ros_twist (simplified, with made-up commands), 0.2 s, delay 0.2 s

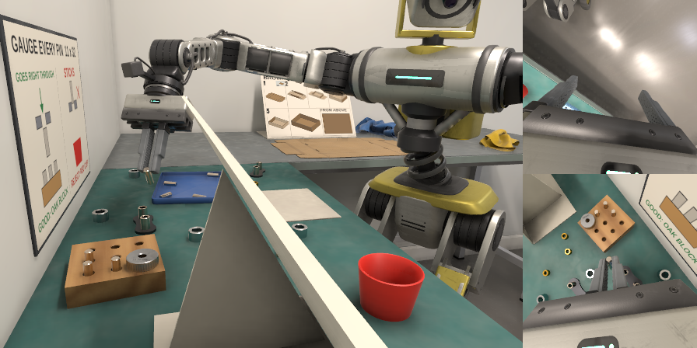R 583 -227 932, 43 32 -85, 59 -81 0, 10. L 303 463 960, 0 0 -100, 0 100 0, 110. Base. Camera 882 324 1096, -69 -67 -28, -70 71 3

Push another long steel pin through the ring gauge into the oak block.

right_twist: {linear: {x: 0.113, y: 0.185, z: -0.018}, angular: {x: 0.35, y: -0.66, z: -0.41}}
right_gripper: {position: 0.000}
left_twist: {linear: {x: 0.000, y: 0.000, z: 0.000}, angular: {x: 0.00, y: 0.00, z: 0.00}}
left_gripper: {position: 0.110}
cmd_vel: {linear: {x: 0.000, y: 0.000}, angular: {z: 0.00}}
